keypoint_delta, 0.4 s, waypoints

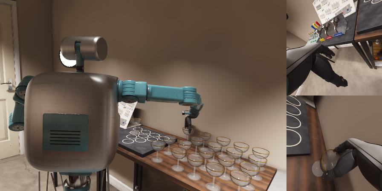R 338 452 1353, 0 100 0, -3 0 100, 77, tips 15 2 125, 21 96 127, 4 93 126. L -425 463 1235, 0 100 0, 3 0 -100, 88, tips 15 5 124, 21 -98 125, 4 -98 125. Base. Camera 555, 1 16 99, 100 -4 0

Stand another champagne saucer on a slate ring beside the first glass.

R501501498500500515501500485t501527499i500486501m500494500 Lt500500500i500500500m500500500 B500500500
